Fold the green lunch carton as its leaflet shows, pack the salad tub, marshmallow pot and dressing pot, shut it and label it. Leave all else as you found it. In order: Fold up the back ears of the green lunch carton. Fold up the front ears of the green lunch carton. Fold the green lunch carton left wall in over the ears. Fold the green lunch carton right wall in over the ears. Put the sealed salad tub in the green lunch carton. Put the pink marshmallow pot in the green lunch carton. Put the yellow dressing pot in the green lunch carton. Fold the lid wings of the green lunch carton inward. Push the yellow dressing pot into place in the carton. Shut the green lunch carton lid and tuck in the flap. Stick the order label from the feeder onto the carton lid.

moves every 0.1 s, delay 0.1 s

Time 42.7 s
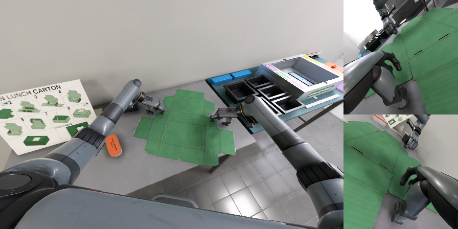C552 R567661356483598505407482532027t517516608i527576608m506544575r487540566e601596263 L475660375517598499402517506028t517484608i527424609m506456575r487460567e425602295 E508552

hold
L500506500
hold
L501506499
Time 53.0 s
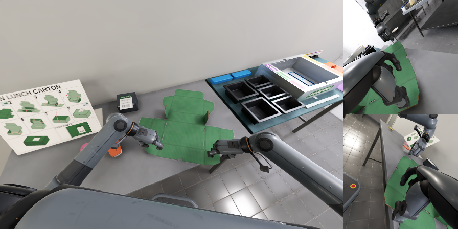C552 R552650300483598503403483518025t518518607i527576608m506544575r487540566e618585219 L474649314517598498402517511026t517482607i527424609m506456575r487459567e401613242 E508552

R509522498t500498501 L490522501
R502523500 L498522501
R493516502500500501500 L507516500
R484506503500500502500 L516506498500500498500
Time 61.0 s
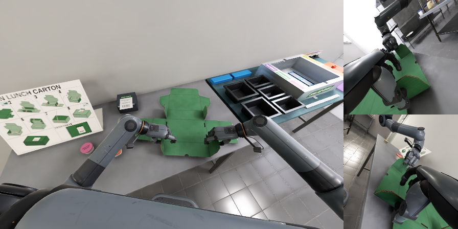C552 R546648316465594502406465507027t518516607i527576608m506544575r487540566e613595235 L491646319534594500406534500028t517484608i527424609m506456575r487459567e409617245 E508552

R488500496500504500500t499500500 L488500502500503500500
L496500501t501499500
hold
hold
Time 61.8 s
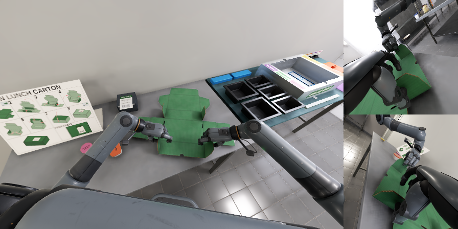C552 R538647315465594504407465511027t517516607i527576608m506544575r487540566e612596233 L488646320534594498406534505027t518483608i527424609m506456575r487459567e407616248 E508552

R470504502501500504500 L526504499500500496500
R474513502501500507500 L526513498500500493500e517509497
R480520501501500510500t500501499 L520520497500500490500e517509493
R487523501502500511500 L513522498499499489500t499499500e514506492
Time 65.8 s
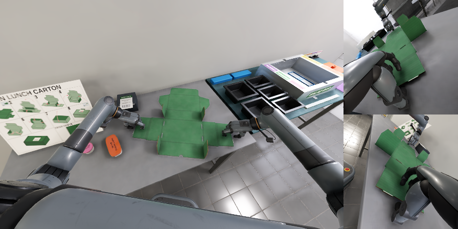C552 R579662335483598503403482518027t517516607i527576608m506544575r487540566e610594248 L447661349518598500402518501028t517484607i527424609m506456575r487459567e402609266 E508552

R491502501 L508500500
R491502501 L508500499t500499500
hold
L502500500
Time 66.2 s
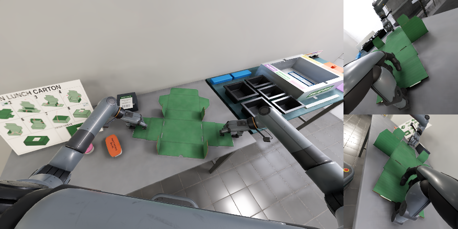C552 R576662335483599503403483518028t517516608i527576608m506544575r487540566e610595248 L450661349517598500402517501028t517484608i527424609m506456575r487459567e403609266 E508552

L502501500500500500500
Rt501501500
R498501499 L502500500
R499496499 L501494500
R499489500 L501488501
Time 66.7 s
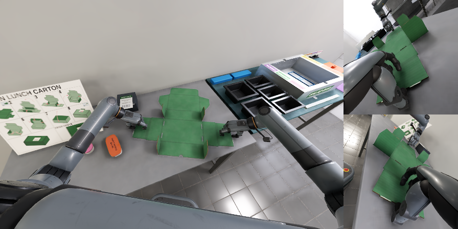C552 R576662335483598503403483518028t517515608i527576608m506544575r487540566e610595248 L450661349517599500401517501028t517484608i527424609m506456575r487459567e403609266 E508552

R496481501t500502500 L503482500
R492478501 L507478499
R488478501 L511477499
R484479501t500503499 L515479499
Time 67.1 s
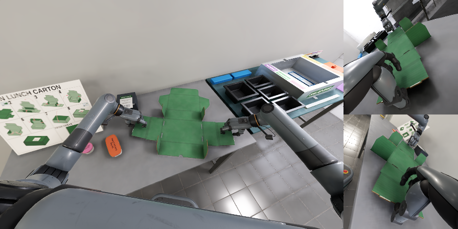C552 R575655335483598503403482518029t518515609i527576608m506544575r487540566e611593247 L451654349517599500401517501028t517485608i527424609m506456575r487459567e401608266 E508552

R481481501 L518482499
R482486502t500504498e503495502 L517486499t500498499
R497497501 L503496500
R513507498t500503499 L487506502t500498499
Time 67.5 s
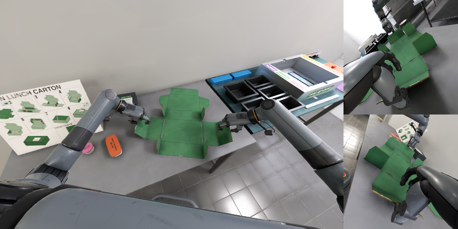C552 R569647336483598503403483518028t517516608i527576608m506544575r487540566e613590247 L457646348517599500401517501028t517484608i527424609m506456575r487459567e401608267 E508552

R521506498 L478505503
R521500498 L478499502
R514497498 L486497500
Rt500498501 L495499500t500501500
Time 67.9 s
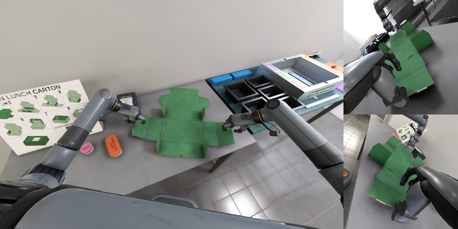C552 R576648335482598503403482518025t517518607i527576608m506544575r487540566e614590246 L450647349518598500402518501026t517483607i527424609m506456575r487459567e399607266 E508552

Lt500501501
hold
Rt500499500
hold
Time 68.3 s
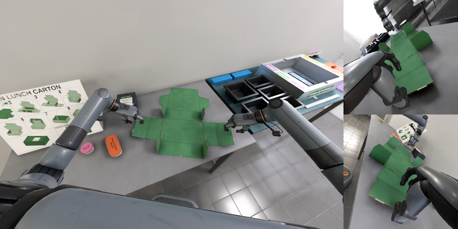C552 R578648335482598503403482518027t517517608i527576608m506544575r487540566e614589246 L449647349517598500402517501027t517483608i527424609m506456575r487459567e399606266 E508552

hold
R500499499
hold
hold
hold
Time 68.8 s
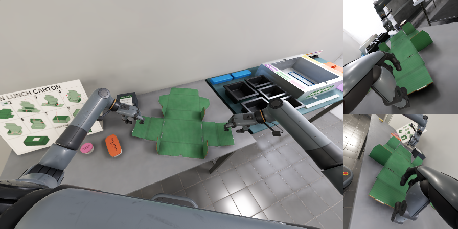C552 R578648335482598503403482518027t517516608i527576608m506544575r487540566e614589246 L449647349517598500402517501027t517483608i527424609m506456575r487459567e399606266 E508552

R483489502499500498500
R466480504499500494500
R454485506498500489500
R448497506497500487500
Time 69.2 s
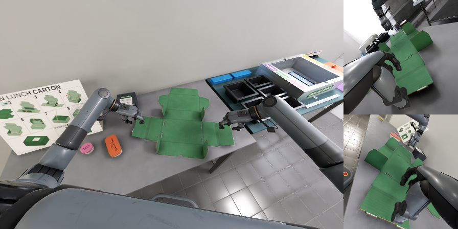C552 R568643336489599502402489518027t517516608i527576608m506544575r487540566e614588247 L449647349517599500402517501027t517484608i527424609m506456575r487459567e399606266 E508552

R447506507498500489500
R450510507500500493500
R451512506
R451514505
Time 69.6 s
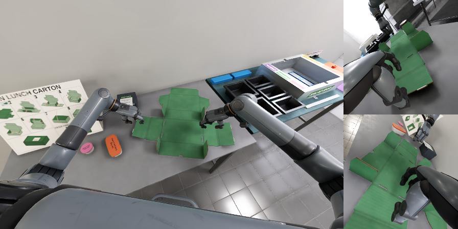C552 R546646339503600499402503518027t517516608i527576608m506544575r487540566e609591257 L449647349517598500402517501027t517484608i527424609m506456575r487459567e399606266 E508552

R451515504500500500500
R451515505
R451514505
R454515504 L499502500500500499500
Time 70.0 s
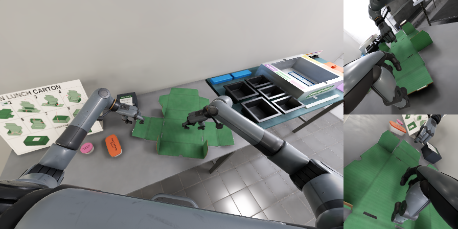C552 R525652341503600498402504518027t517516608i527576608m506544575r487540566e598597265 L449647349517598500402517501027t517484608i527424609m506456575r487459567e399606266 E508552

R466518503 L497510500500501495500
R480522501 L495518501500502491500
R491523501 L496520501500501493500
R498522500 L500518500
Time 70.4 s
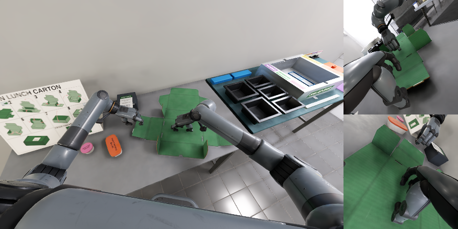C552 R512661342503600498402504519027t517516608i527576608m506544575r487540566e588602271 L448652349526597499403526503027t517484608i527424609m506456575r487459567e401608266 E508552

R501514500 L501517500500500499500
Ri500502502 L502516500500500499500
Ri500502503 L507510501500500497500
L510503501500500495500
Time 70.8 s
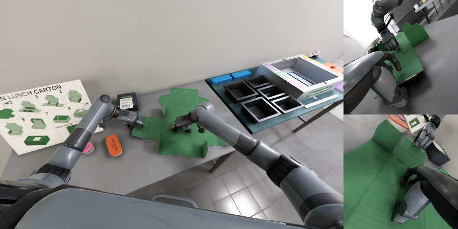C552 R511663343502600499402503519026t517517607i527575607m506544575r487540566e586603272 L448659350528596499404528503027t517484608i527424609m506456575r487459567e403609268 E508552

Ri500503504 L506500501500500496500
L502500501
Ri500504504
hold
Ri500505505 L500501502
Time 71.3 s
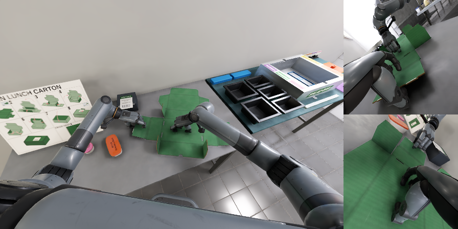C552 R511663343502600499402502518026t517516607i527574607m506544575r487540566e586603272 L451659349533595500405533503027t517484608i527424609m506456575r487459567e404610267 E508552

Rt499499501i500506505
L500502503
Ri500507505
Rt499500501 L500502503
Ri500508505
Ri500509505
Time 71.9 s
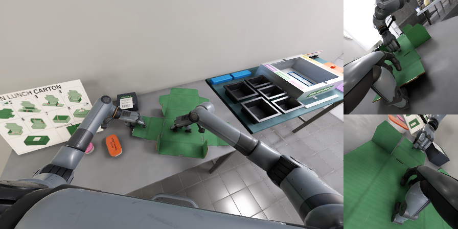C552 R510663343502600499402502519026t517516607i526574608m506544575r487540566e586603271 L451659350533595500405533503027t517484608i527424609m506456575r487459567e404610268 E508552

Ri501509506
Ri501510506 L504500501499500498500t500494500i500505501
L511498501499500493500t500489500i499510501
Ri501511506 L516497500500500490500t500498500i500502500
L518497500500500489500t501494498i500505497m500500498r500500498
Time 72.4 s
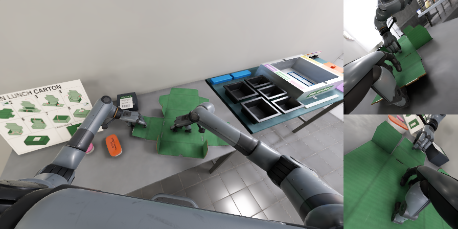C552 R511663343501600499402501519026t517516608i526574608m506544575r487540566e586603271 L453658350537593499407537503021t517479608i526428609m506456575r487459567e406611268 E508552

Ri501512506 L518497500499500489500t501490496i499509495m500500497r500500497
Ri501512505 L519498500499500490500t501484495i499514494m500500497
Ri501513505 L518495500500500493500t501487496i499510496m500500497r500500497
L513486501500500499500t501488497i499508498m500500497r500500497
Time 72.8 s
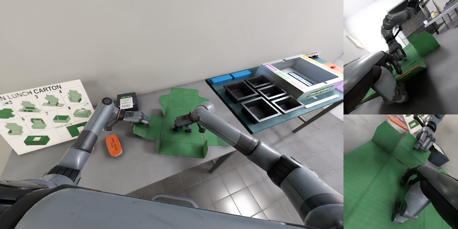C552 R511663343501600499402501519026t517516608i526574608m506544575r487540566e587603271 L461656349551586498414551503007t518471605i525438605m506456572r487459564e410613268 E508552

Ri501514505 L514479501500500505500t501489498i500503501m500500497r500500497
L519476500499500510500t501492498i500500502m500500497r500500497
Ri501515505 L525476500499500514500t500504502i501491506m500500505r500502505
L529479500500500516500i501491505
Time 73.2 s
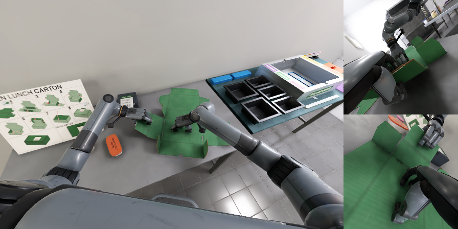C552 R511663343501600499402501519026t517516608i527574608m506544575r487540566e587603272 L466648348546589499411546504002t518469606i525444604m506456569r487458562e408613267 E508552

Ri501516505 L530483500500500517500t500504502r500503506
L529486500499499517500r500501504
Rt500498500 L530490500499499517500t499500501m500500501r500501503
Ri501515505 L532494500500499517500t499499500
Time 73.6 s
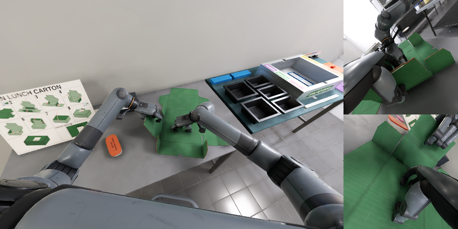C552 R511662343501600499402501518026t517517608i527576608m506544575r487540566e586603272 L477639347522597500403522504013t518475608i526435609m506456574r487460567e407610272 E508552

Ri501515505 L521491501500500513500
L496483503500500505500t499497499
L474474505500499499500t500496498
L465471505500499496500t500495498e486493495
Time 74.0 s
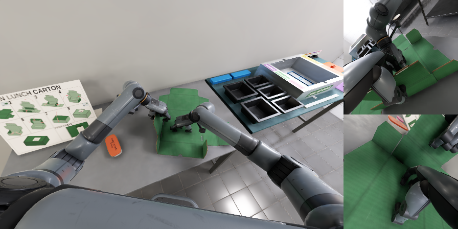C552 R510662343500600499402501518028t517516608i527577608m506544575r487540566e586603271 L482634346504600500400504504014t517476610i526435609m506456575r487460569e408607279 E508552

L472475499t500496498r500500498e488496492
L489485486501500499500t500497498
L503495473503499500500t500499499r500499498
Rt500501500 L512501464504499501500t501501500
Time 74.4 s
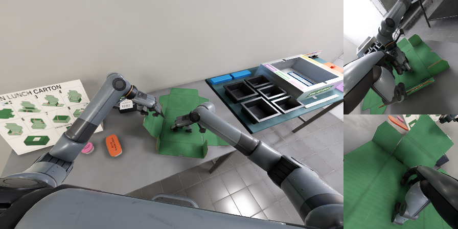C552 R511663343501600499402501518028t517515608i527576608m506544575r487540566e587603271 L473623344508600502400508503009t517471607i526435609m506456575r487460568e403606275 E508552

L515510461504499502500
Rt501501500 L512523465504499503500
L510532469504500504500
L509535469504500505500
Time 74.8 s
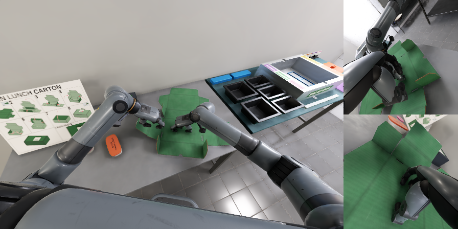C552 R511663343501600499402501518028t517516608i527577608m506544575r487540566e586603271 L478627327505599509400505501010t518472607i526435609m506456575r487460567e399609261 E508552

L507529475504500504500
L503515489
hold
Ri501514506 L499501503
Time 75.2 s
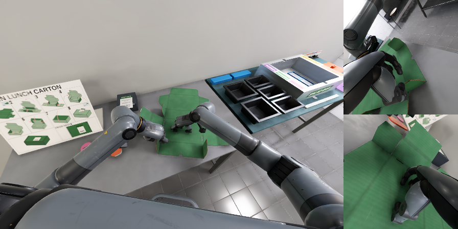C552 R511663343501600500402501518027t518516608i527577608m506544575r487540566e586603272 L481638317500599515400500501010t518472607i526435609m506456575r487460567e397610251 E508552

Rt499500500
hold
hold
Le503502498
L499502503
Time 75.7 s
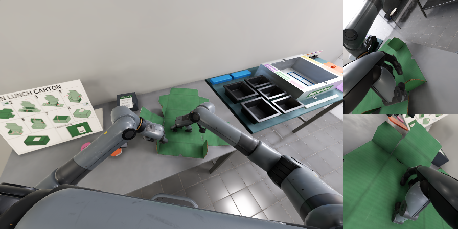C552 R511663343501600499402501518027t517516608i527576608m506544575r487540566e586603271 L481638317500599514400500502010t518472607i526435609m506456575r487460567e397610251 E508552

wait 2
Ri501514505
Lt500498501i500502500
R501513499500501500500 L499507502t500495501i500505500
R501512499500501502500 L499514502t500496500
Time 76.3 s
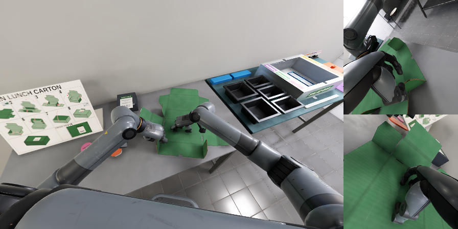C552 R511663343500600499402501518027t517516608i527576608m506544575r487540566e586603271 L481638317500599514400500502010t518472607i526435609m506456575r487460567e398610250 E508552

R501512500500501501500 L499517502t500497500i500505500
Rt501499501 L499517502i500505500
L499517501t500499500i500505500
L499516501t499498500i499505500
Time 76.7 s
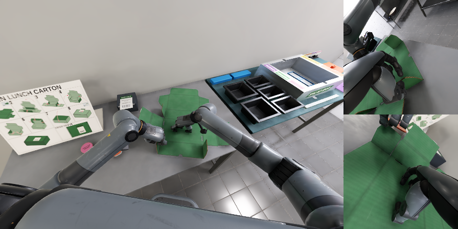C552 R511663343496600500402496519027t517517607i527577609m506544575r487540566e587604270 L480645317500599514400500502002t518468608i525442609m506456575r487460567e398611249 E508552

L499511502t499496500i499505500
Lt500496500i500505500
Rt501498501i501512504 Lt500500499i500501499
Lt501498498i500502498m500500499r500500499
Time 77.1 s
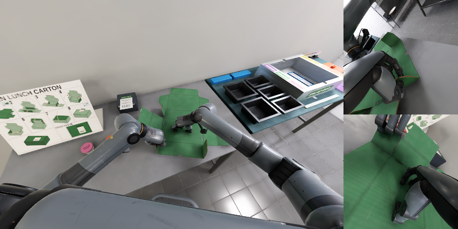C552 R511663343497600500402497519027t517517607i527577609m506544575r487540566e587604270 L480649317500599514400500502000t517466608i524448609m506456575r487460567e399611247 E508552

Lt501494496i500504496m500500497r500500497
Ri501511504 L500501503t501491495i499507495
L501498507498500500500t501492496m500500497r500500497
L502494512496500500500t501491496i499507496m500500497r500500497
Ri501510504 L502493519495500500500m500500497r500500497
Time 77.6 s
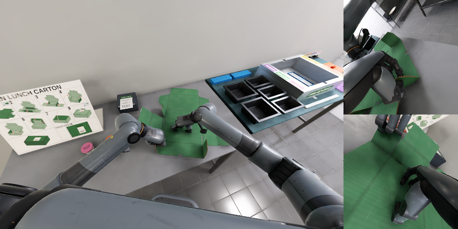C552 R511663343497600500402497519028t517516607i527578609m506544575r487540566e587604270 L481648318500599513400500502000t517465607i524449607m506456572r487460564e399611249 E508552

Rt500498501 L502493525494500500500m500500497r500500497
Ri501509504 L502494529493500500500m500500497r500500497
R501513498t499500501i500502502 L502497530493500500500
Rt500503500i500496500m500500498r500500498 L502501530494500500500t501492497m500500497r500499497
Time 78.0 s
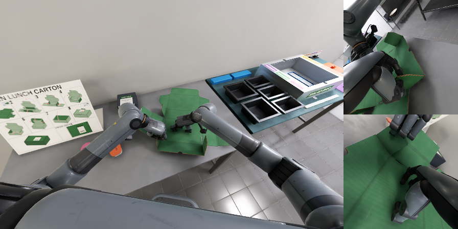C552 R511663344497600501402497519028t518517607i527579610m506544575r487540566e587604270 L482645326500600504400500502000t517464607i524449608m506456568r487460560e402611260 E508552

Ri500495499m500500497r500500497 L502504530494500500500e515501527
Rt500504500 L501508528493500500500
Rt500503500m500500497r500500497 L502511527493500500500i499508496m500500497r500499499
Rt500502500m500500497r500500497 L502515525494500500500
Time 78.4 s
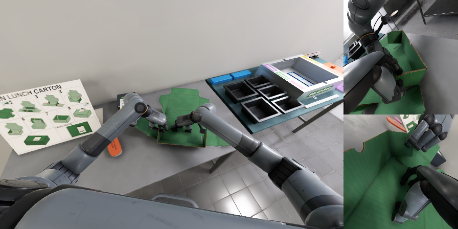C552 R511663344498600500402498520026t517518607i527576608m506544572r487540564e587604270 L483646336500600495400500502000t517464607i524449608m506456566r487459557e408611272 E508552

Rt500501501i500500501m500500497 L502518522494500500500
Rt500500501r500501499 L500513514
Rt500499501m500500501r500500501
L500503503500500500500
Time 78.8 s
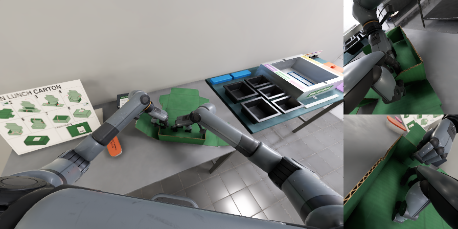C552 R511663343498600500402498519025t517518607i527575608m506544569r487541561e587604270 L484651344500599486400500502000t517464607i524449608m506456563r487458557e413610279 E508552

Ri500501501m500500502r500500502
Rm500500502r500500502
Rt500499501m500500502r500500502 L499502502t501494497i499506497
Rm500500502 L498500501t501498499i500502499
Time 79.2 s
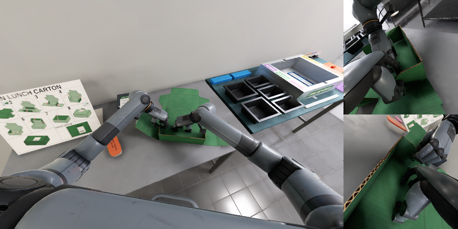C552 R511663343498600500402498519025t517518607i527575608m506544571r487541563e587604270 L484651344500599486400500502000t517464607i524449608m506456563r487458557e413610280 E508552

Rr500500501 L497497499501501500500t500501500i500499500
Rm500500501r500500501 L497496498502501500500t500501500
Rm500500501 L498495498502501500500t499502500i500498500
Rr500500501 L498495498502501500500t499503500i500498500
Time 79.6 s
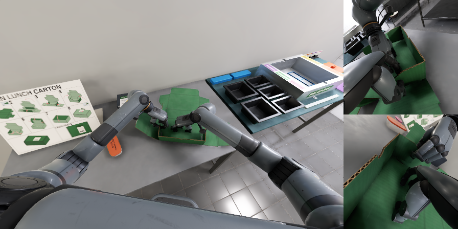C552 R511663343499600500402498519025t517518607i527575608m506544573r487541565e587604270 L483650343500599488400500502000t517465607i524448608m506456563r487458557e412610278 E508552

L498494498t500505500i501494500m500500501r500500501
L498488498501501500500t500509501i501488500m500501506r500501505
L499481499t500506501i501489501m500502507r500502506
L499477500500500500500t500503500m500501507r500502507
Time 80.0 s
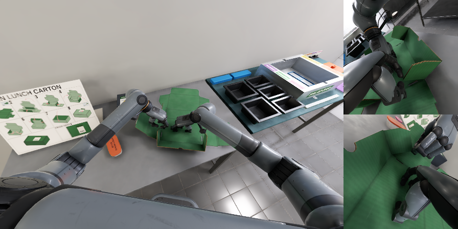C552 R511663343499600500402499519025t517518607i527575608m506544574r487541565e587604270 L482646342500600491400500504004t517470608i525442608m506456564r487458558e410609277 E508552

L500477503m500499506r500501505
L502484516501500500500m500499505
L504491532502500500500r500500502
L505497543502500500500
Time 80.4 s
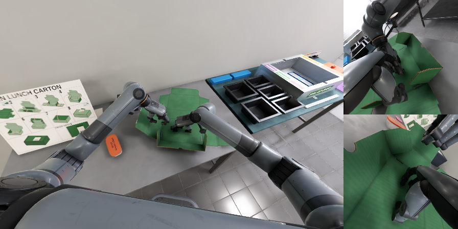C552 R511663343499600501402499519025t517518607i527575608m506544574r487541566e587604270 L483636344500600493400500504010t517473608i526435609m506456573r487460565e410607280 E508552

L505499548502500500500
L505499549503500499500
L505499549503500499500
L506499549503500500500
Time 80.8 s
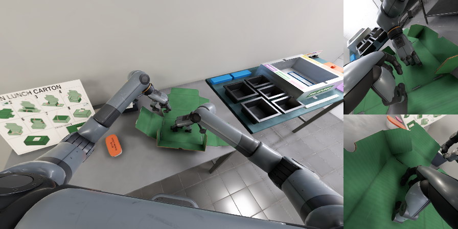C552 R511663343499600500402499519025t517518607i527575608m506544574r487541566e587604270 L485635363500600496400500504010t517473608i526435609m506456575r487460566e418602293 E508552

L505500547503500500500
L502508533503500500500
L499516518
L497514507
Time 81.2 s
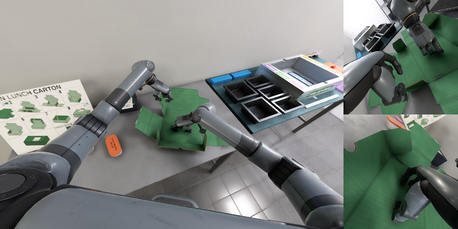C552 R511663343499600500402498519025t517518607i527575608m506544574r487541566e587604270 L487635381500600499400500504010t517473608i526435609m506456575r487460566e428593305 E508552

L498506503
hold
L500502502
L500503502t500498500i500502500
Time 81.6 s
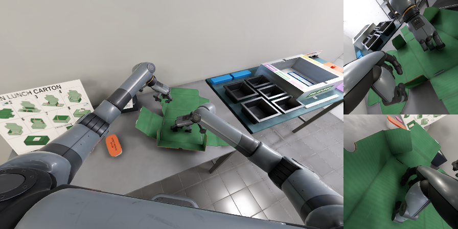C552 R511663343499600500402499519025t517518607i527575608m506544574r487541566e587604270 L486638383500600500400500504010t517473608i526435609m506456575r487460566e429593305 E508552

L500508502t500495500i499505500
R501511498499499499500 L500514502
L499517502i499505500
L499517502i499505500
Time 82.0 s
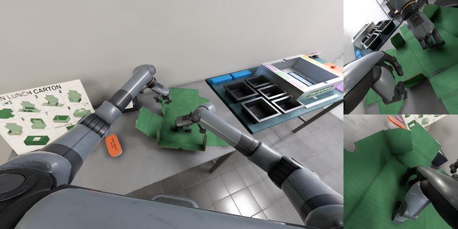C552 R511663343500600500402500519025t517518607i527575607m506544574r487541566e587603270 L486642383500600500400500504004t517469608i525439609m506456575r487460566e430594305 E508552

R501511498 L499517501500499500500t500499500i499505500
L499516501t500498500i499505500
L499512502t500497500i499505500
Lt500496500i499505500
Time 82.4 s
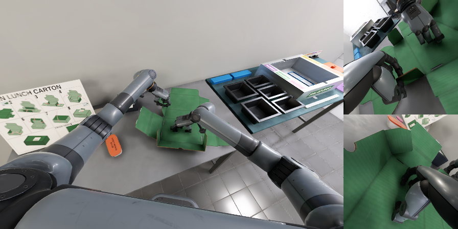C552 R511663343500600500402500519025t517518607i527575607m506544574r487541566e587603271 L486648383500600500400500503000t517467608i525445609m506456575r487460566e431595304 E508552

Lt500496500
Lt500500499i500501499
Lt501497498i500504497m500500499r500500499
L499501501t501494496i499507495m500500497r500500497
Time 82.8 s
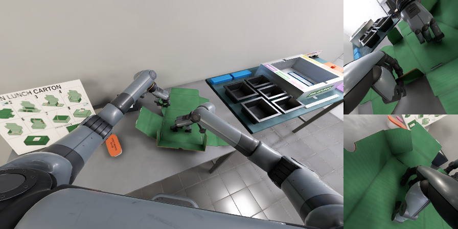C552 R511663343500600500402500519025t517518607i527575607m506544574r487541566e587603271 L486649383500600500400500503000t517465608i524448610m506456575r487460566e432595304 E508552

L501498497501500500500t501491495i499509494
L502495492504500500500m500500497r500500497
L502493486506500500500t501491496i499509494m500500497r500500497
L501493480507500500500m500500497r500500497
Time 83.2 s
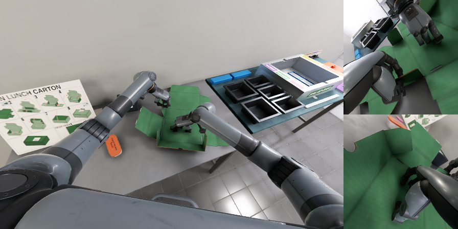C552 R511663343500600500402500519025t518518607i527575607m506544574r487541566e587603270 L487647380500600505400500503000t517464607i524449609m506456571r487460563e429597302 E508552

L499494475507500500500m500500497r500500497
L497497474508501500500t503492497m500500497r500500497
L497501474508501500500
L497506473507500500500m500500497r500499498
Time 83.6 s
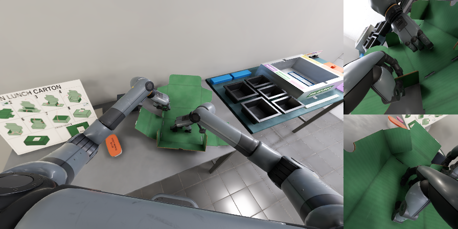C552 R511663343500600500402500518025t518518607i527575607m506544574r487541566e587603270 L486644371501598517400500503000t516463607i524449609m506456567r487460559e419604291 E508552

L497510473507500501500
L497514475507501501500
L497519478507501500500m500499498r500499499
L498522480507500500500
